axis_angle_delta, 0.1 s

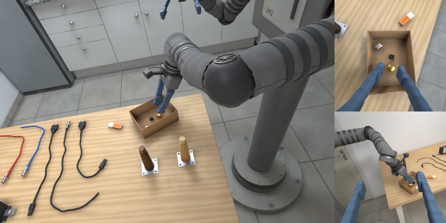R 356 -239 313, 32 91 -25, 94 -34 -4, 124. L 533 -27 71, 44 3 -90, 7 -100 0, 33. Camera 562 579 699, -6 -67 -74, -96 25 -15

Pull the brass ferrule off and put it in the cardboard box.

left position: -2.5 -0.2 5.4; rotation: 0.73 0.68 -0.08 0.5; gripper: 7.3
